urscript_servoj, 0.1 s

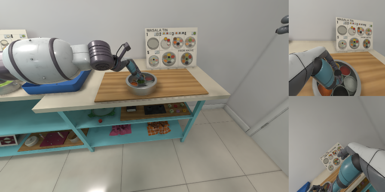R joints 67 65 9 137 -101 62 -83, 591 -227 1214, 29 90 -32, 95 -29 5, 119, tips 21 -14 152, 30 130 154, 6 130 155. L joints 128 67 -91 125 52 -55 107, 751 185 947, 25 -56 -79, -92 -39 -1, 9, tips 25 -38 152, 23 -79 154, 9 -56 79. Torso joints 287. Camera 255 22 1245, 73 20 -65, 27 -96 0
servoj([1.1705, 1.1277, 0.1596, 2.3925, -1.7625, 1.0872, -1.4504]) # right
rq_move(0) # right
set_thumb([0.021, -0.014, 0.152]) # right
set_index([0.030, 0.130, 0.154]) # right
set_middle([0.006, 0.130, 0.155]) # right
servoj([2.2281, 1.1610, -1.5796, 2.1734, 0.9014, -0.9568, 1.8602]) # left
rq_move(236) # left
set_thumb([0.025, -0.038, 0.152]) # left
set_index([0.023, -0.079, 0.154]) # left
set_middle([0.009, -0.056, 0.079]) # left
set_torso([0.287])

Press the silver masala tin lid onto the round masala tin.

servoj([1.1778, 1.1280, 0.1494, 2.3885, -1.7643, 1.0860, -1.4506]) # right
servoj([2.2169, 1.1523, -1.5882, 2.1673, 0.8931, -0.9590, 1.8646]) # left
rq_move(255) # left
set_thumb([0.024, -0.052, 0.148]) # left
set_index([0.026, -0.062, 0.149]) # left
set_middle([0.009, -0.056, 0.078]) # left
